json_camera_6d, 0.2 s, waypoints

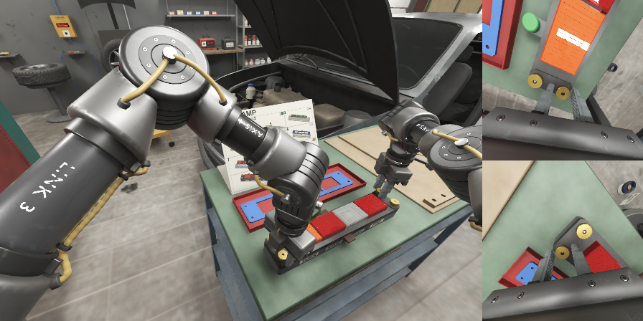R 474 101 691, 0 81 59, -16 58 -80, 34. L 104 236 507, 0 81 59, 59 48 -65, 34. Base. Camera 556, 0 -81 -59
{"right": {"position": [0.474, 0.101, 0.691], "rotation": [0.988, 0.094, -0.125, -0.157, 0.583, -0.798], "gripper": 0.034}, "left": {"position": [0.104, 0.236, 0.507], "rotation": [0.809, -0.345, 0.476, 0.587, 0.478, -0.653], "gripper": 0.034}, "base": [0.000, 0.000, 0.000]}

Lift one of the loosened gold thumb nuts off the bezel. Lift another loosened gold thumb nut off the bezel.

{"right": {"position": [0.474, 0.102, 0.691], "rotation": [0.746, 0.393, -0.537, -0.665, 0.440, -0.603], "gripper": 0.034}, "left": {"position": [0.105, 0.236, 0.507], "rotation": [0.998, -0.033, 0.047, 0.058, 0.588, -0.807], "gripper": 0.034}, "base": [0.000, 0.000, 0.000]}
